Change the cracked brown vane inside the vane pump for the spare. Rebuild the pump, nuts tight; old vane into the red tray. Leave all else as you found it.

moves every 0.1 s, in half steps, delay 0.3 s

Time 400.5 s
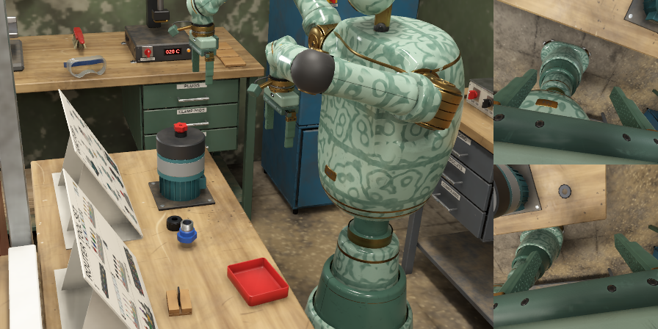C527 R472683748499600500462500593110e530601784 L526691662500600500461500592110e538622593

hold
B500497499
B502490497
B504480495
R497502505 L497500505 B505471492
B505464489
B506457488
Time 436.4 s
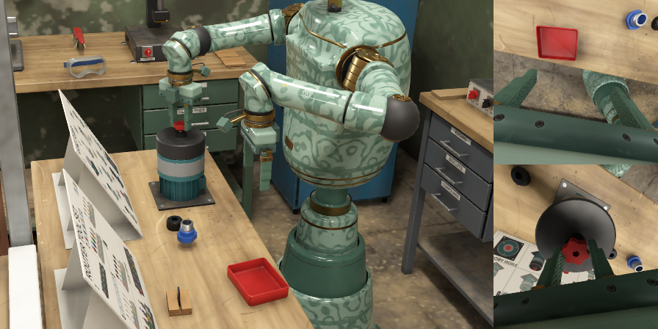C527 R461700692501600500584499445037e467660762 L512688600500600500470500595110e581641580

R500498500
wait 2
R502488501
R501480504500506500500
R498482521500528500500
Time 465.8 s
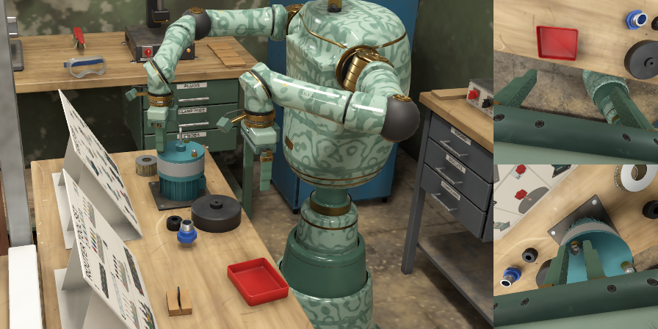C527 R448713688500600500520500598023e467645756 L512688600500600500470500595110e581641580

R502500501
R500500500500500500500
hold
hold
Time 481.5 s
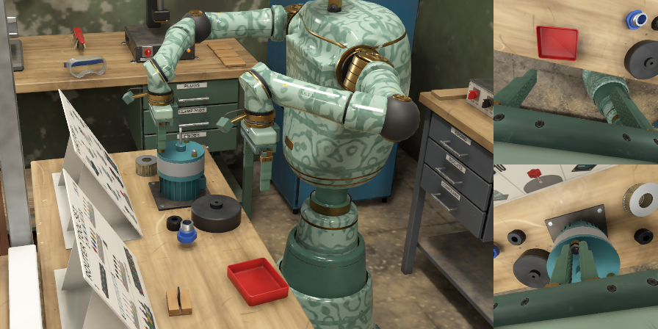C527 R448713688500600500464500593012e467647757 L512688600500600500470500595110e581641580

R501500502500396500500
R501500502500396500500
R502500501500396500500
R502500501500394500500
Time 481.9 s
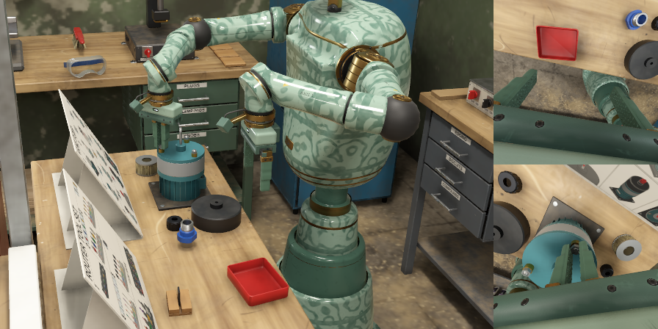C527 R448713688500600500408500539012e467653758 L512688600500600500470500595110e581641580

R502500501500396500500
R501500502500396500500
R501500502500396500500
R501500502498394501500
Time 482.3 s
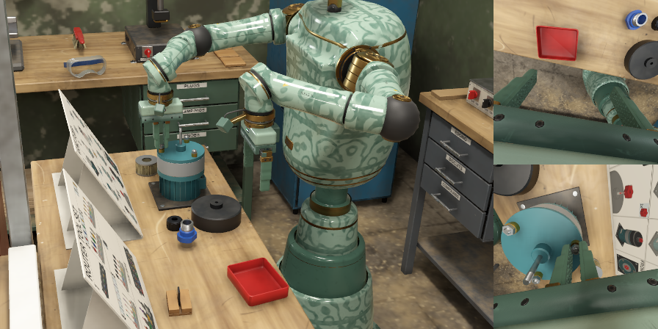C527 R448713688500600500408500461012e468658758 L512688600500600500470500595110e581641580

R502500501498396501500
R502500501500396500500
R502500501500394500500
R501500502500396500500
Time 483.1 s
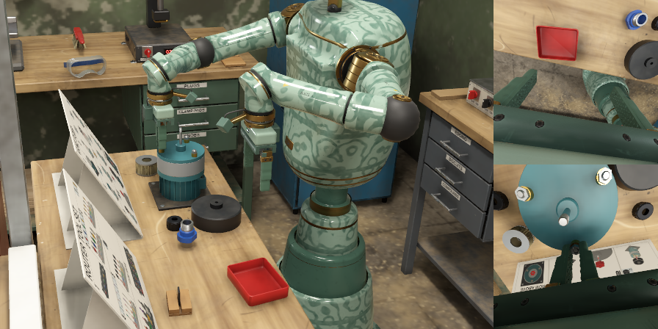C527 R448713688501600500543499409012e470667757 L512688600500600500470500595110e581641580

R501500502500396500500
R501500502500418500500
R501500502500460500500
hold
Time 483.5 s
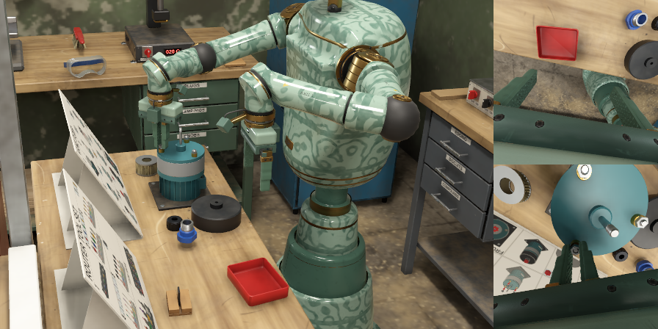C527 R448713688500600500595500468012e472671756 L512688600500600500470500595110e581641580

hold
R501500502500502500511
hold
hold
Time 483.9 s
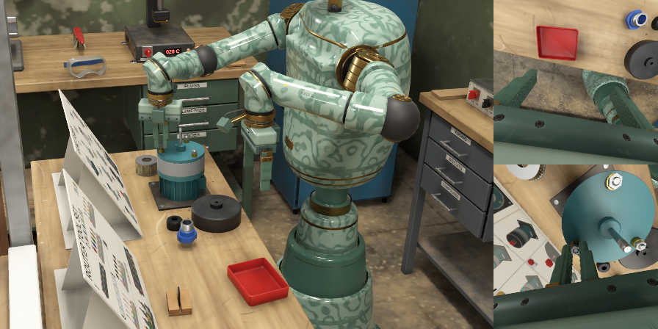C527 R448713688501600500600499495012e472673755 L512688600500600500470500595110e581641580

hold
R502498499500506500500
R502498499500544500500
R502500499500586500500
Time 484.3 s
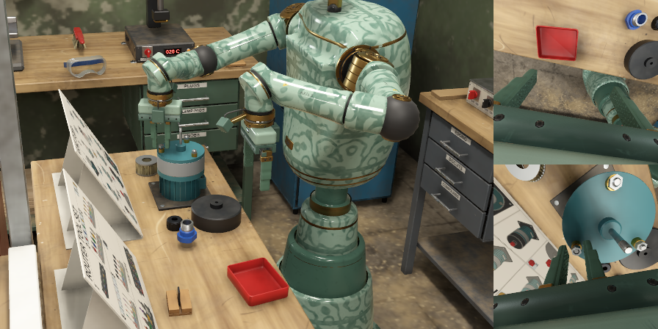C527 R448713689501600500600499494023e472673755 L512688600500600500470500595110e581641580

R500500500500602500500
R501498502500604500500e494486508
R501498502500606500500
R500500500500604500500
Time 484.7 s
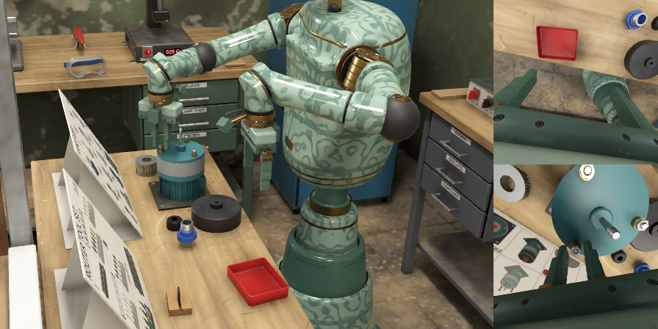C527 R448713688500600500588500453023e472671755 L512688600500600500470500595110e581641580

R500498500500604500500
R502498499500606500500
R501498502500606500500
R501500502499604498500
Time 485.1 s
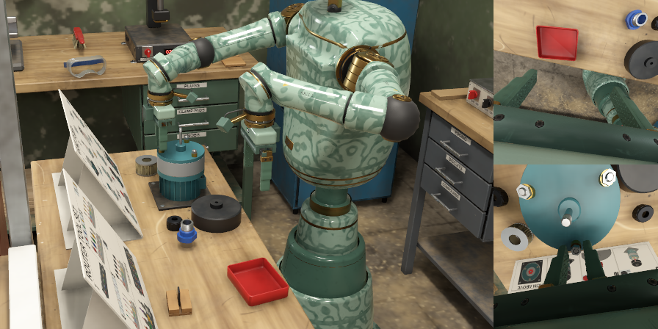C527 R448713688500600500527500404023e470667757 L512688600500600500470500595110e581641580

R500498500499604498500
R500498500500606500500
R501498502500604500500
R502498501500604500500
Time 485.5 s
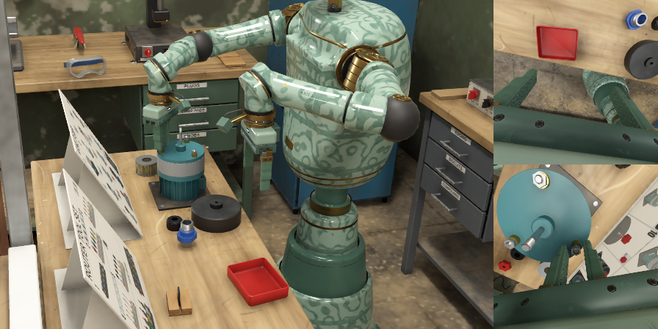C527 R448713688500600500449500414023e469662758 L512688600500600500470500595110e581641580

R502500499500606500500
R500500500499604498500
R500498500499602498500
R501498502500604500500
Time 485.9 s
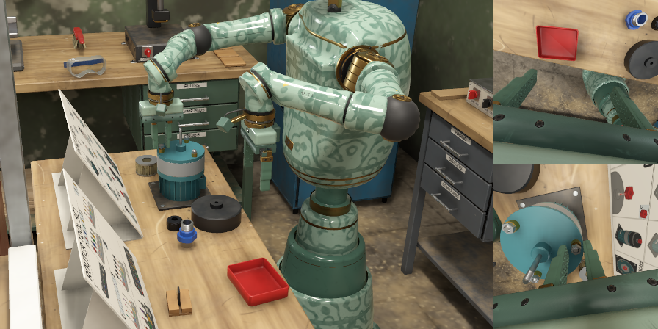C527 R448713688499600500403499477023e468657758 L512688600500600500470500595110e581641580

R502498501500604500500
R501498502500606500500
R500498500500604500500
R500500500499604498500
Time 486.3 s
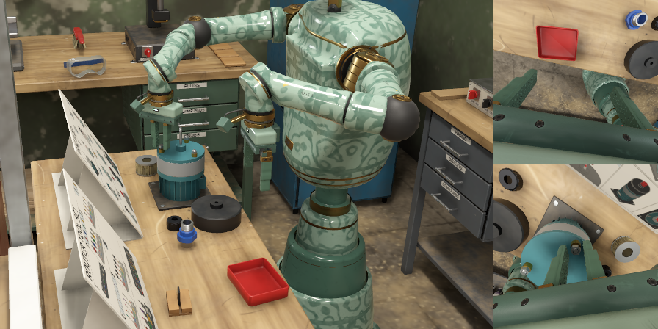C527 R448713688500600500416500554023e467652758 L512688600500600500470500595110e581641580

R502500499499604498500
R502498501500604500500
R501498502500606500500
R500498500500596500500
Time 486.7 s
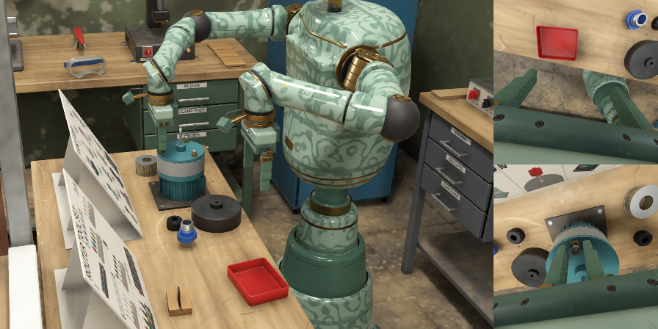C527 R448713688500600500480500598023e467647757 L512688600500600500470500595110e581641580

R500498500500558500500
R501500502500520500500
hold
hold
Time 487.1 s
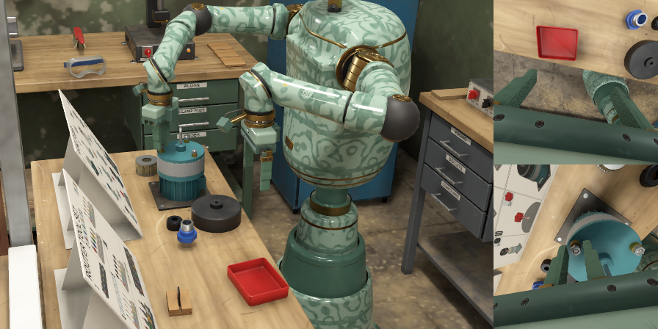C527 R448713688500600500551500586023e468642756 L512688600500600500470500595110e581641580

R502498499500498500477
hold
R502500499500500500500
hold
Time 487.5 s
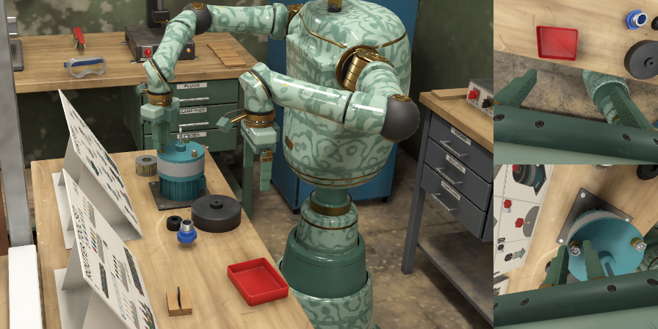C527 R448713688500600500555500584021e468641756 L512688600500600500470500595110e581641580

R502500501500492500500
R502498501500456500500
R502498501500418500500
R502498501500400500500
R502498501500398500500
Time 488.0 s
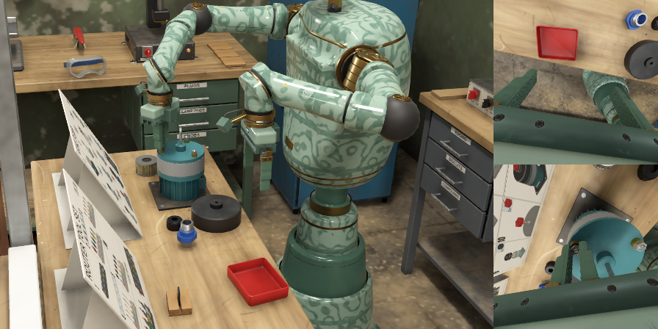C527 R448713688500600500553500585012e468641756 L512688600500600500470500595110e581641580

R502498501500398500500
R502498501500398500500
R502498501499398498500
R502498501499398498500
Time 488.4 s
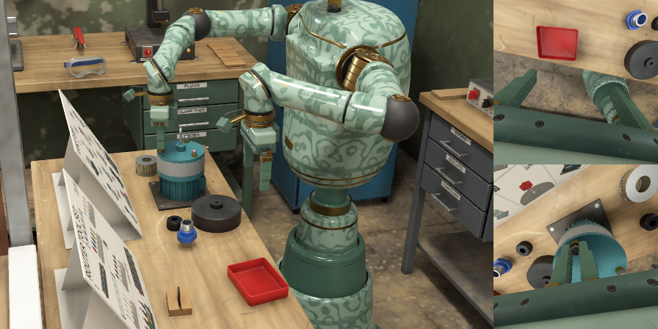C527 R448713688500600500486500599012e467646757 L512688600500600500470500595110e581641580

R502498501500398500500
R502498501500398500500
R502498501500398500500
R502498501500398500500
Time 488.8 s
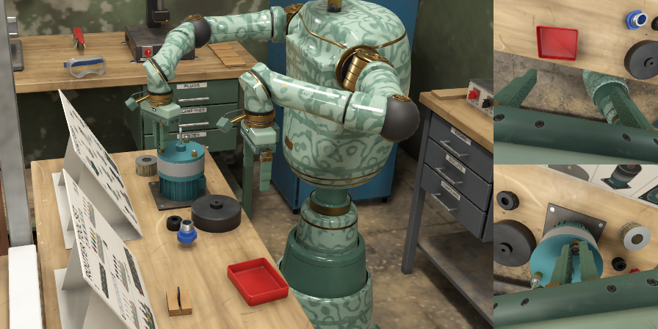C527 R448713688500600500420500560012e467652757 L512688600500600500470500595110e581641580

R502498501500396500500
R502498501500396500500
R502498501498398501500
R501498502498398501500
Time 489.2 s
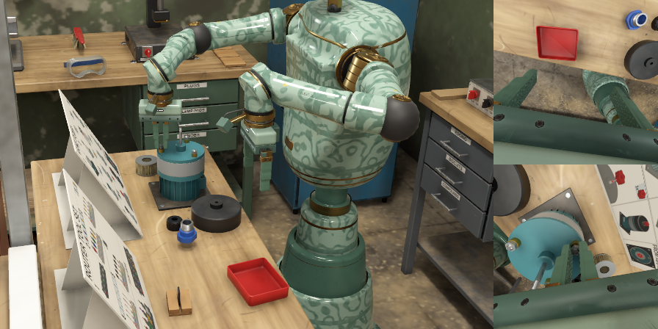C527 R448713688500600500401500486012e468657758 L512688600500600500470500595110e581641580

R500498500500398500500
R500498500501398502500
R500498500499398502500
R500498500498398501500
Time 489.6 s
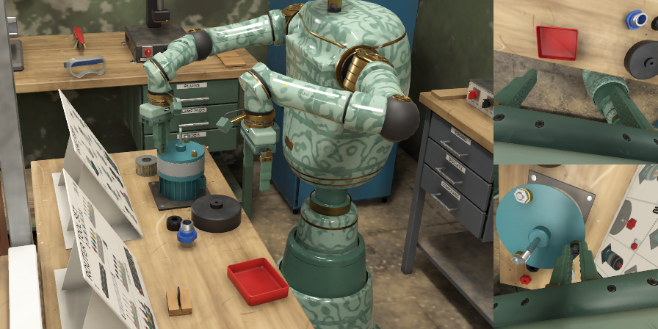C527 R448713688500600500441500419012e469662757 L512688600500600500470500595110e581641580

R500498500500398500500
R502498499498398501500
R502498499498398501500
R500500500500404500500
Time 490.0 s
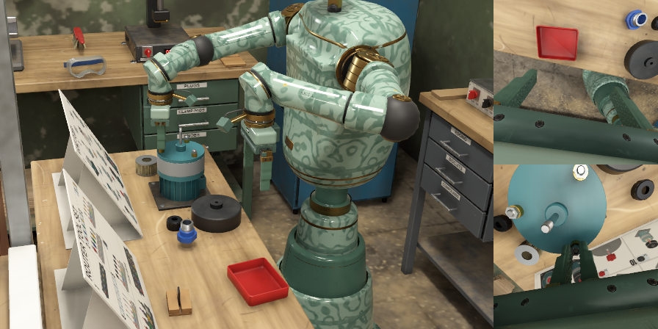C527 R448713688500600500515500401012e470666757 L512688600500600500470500595110e581641580

R502496499500442500500
R502494499500480500500
R502490499
R500490500
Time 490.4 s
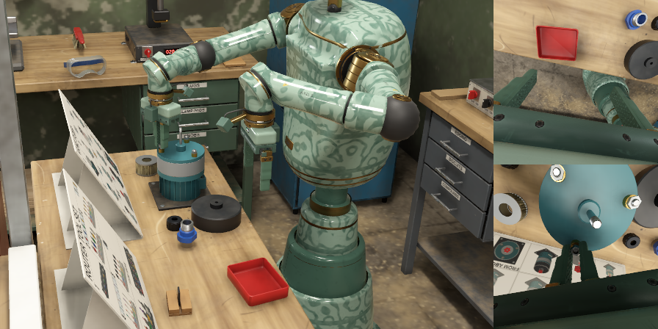C527 R448713688501600500580499439012e471670756 L512688600500600500470500595110e581641580

hold
hold
hold
R501490504500510500500
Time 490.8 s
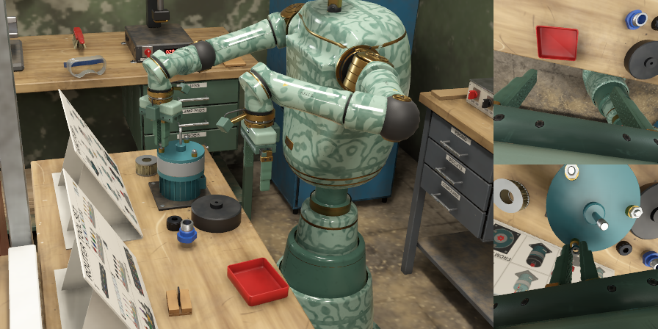C527 R448711688501600500585499447012e471669755 L512688600500600500470500595110e581641580

R498482509500524500500
R494484527500548500500
R489494547500570500500
R486506558500586500500
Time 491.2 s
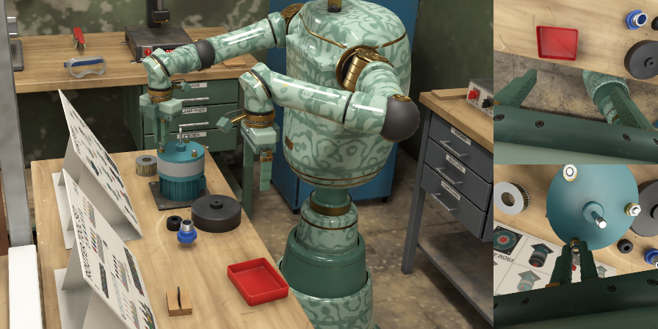C527 R448710688501600500581499442012e471668756 L512688600500600500470500595110e581641580

R486516565500596500500
R486522563502596499500e499504559
R486526563501598498500e500504554
R485528561500598500500
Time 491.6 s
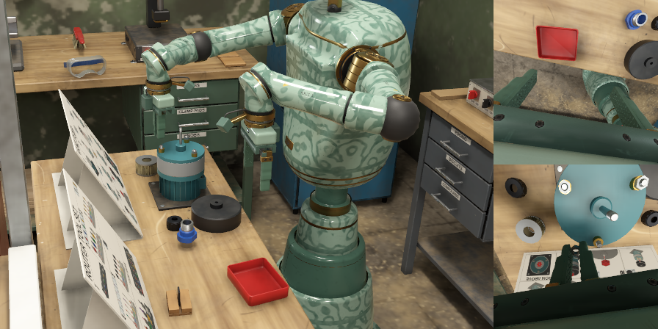C527 R445709699500600499537499407012e468665765 L512688600500600500470500595110e581641580

R487530560500598500500
R486532558502596499500
R486534558502598499500
R488536556500598500500
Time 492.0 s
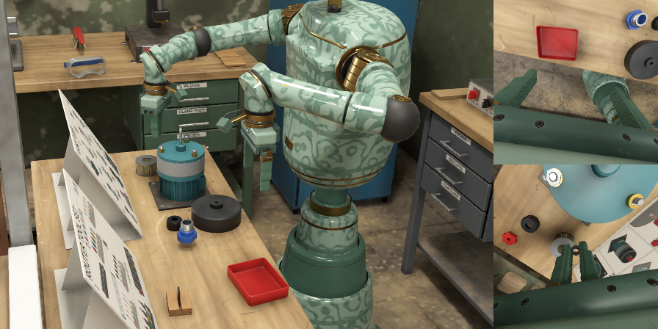C527 R442716713499600500464499407012e468665779 L512688600500600500470500595110e581641580

R488538556500596500500
R488538556500596500500
R489540553500596500500
R488544552500598500500
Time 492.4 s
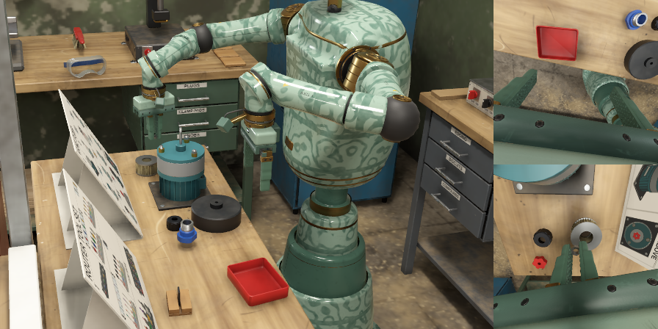C527 R439724725500600500410500457012e469665789 L512688600500600500470500595110e581641580

R489546547500596500500
R491548545500598500500
R491552540501598502500
R491556534501596502500
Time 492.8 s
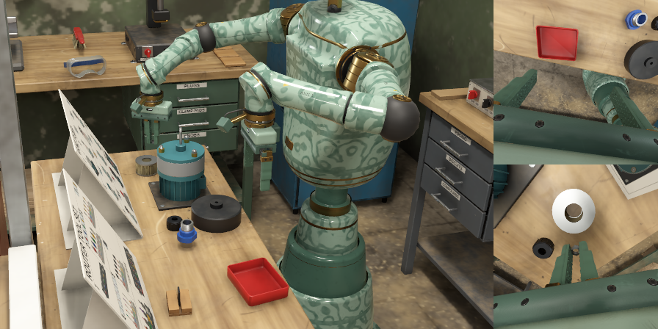C527 R436733737500600501405500530012e472667797 L512688600500600500470500595110e581641580

R494556527500588500500
R498544515500560500500
R499528504501532502500
R501516502501514502500
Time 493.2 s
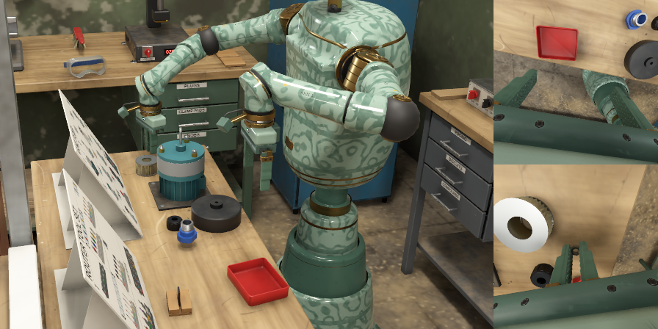C527 R434745745501600501450500587012e474671801 L512688600500600500470500595110e581641580

R502510499
hold
hold
hold
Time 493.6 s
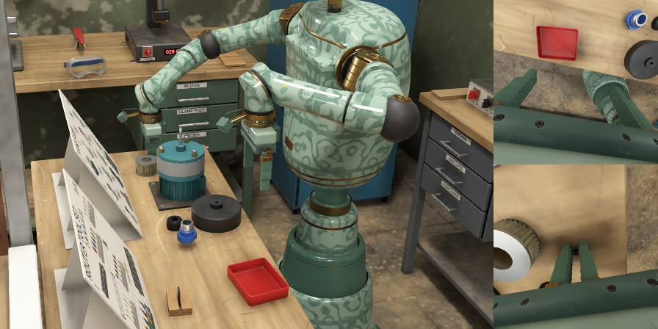C527 R433751747500600501471499596012e475674801 L512688600500600500470500595110e581641580

R502502499
R502500499500500500511
hold
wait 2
R500498500
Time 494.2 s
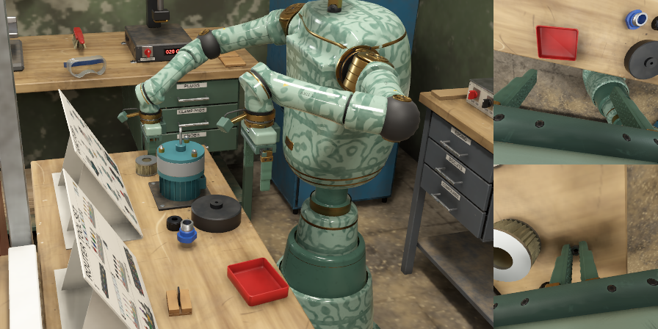C527 R433751747500600500472499596020e475674801 L512688600500600500470500595110e581641580

R500490500
R502476499
R507456489
R514440477
R521426465
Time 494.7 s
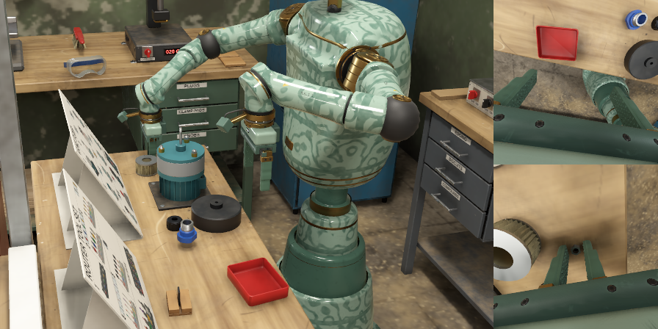C527 R433751747500600501472499596023e475673801 L512688600500600500470500595110e581641580

R527422452
R533420444
R536422441
R537424437
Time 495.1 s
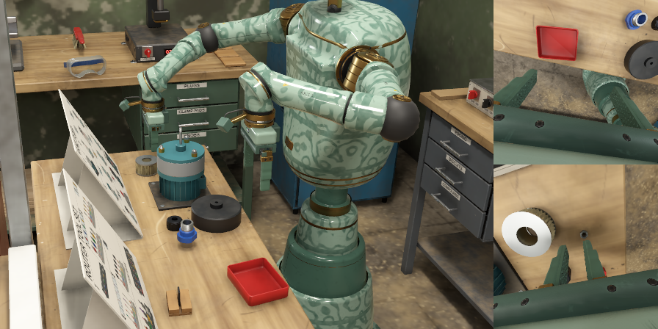C527 R436738742499600500472500596023e474668802 L512688600500600500470500595110e581641580

R537426437
R539430434499500498500
R540432433
R542434431
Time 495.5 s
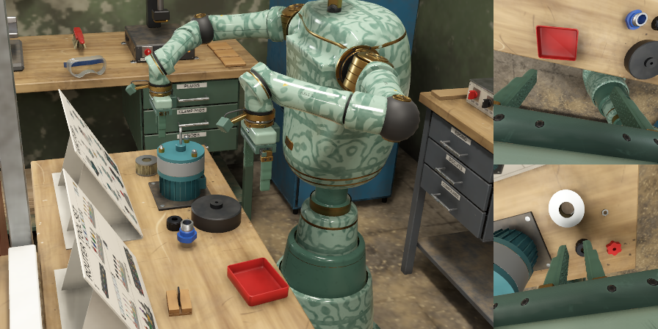C527 R444721729499600500472500596023e470659796 L512688600500600500470500595110e581641580

R541438429
R543442427
R546448423
R547460421
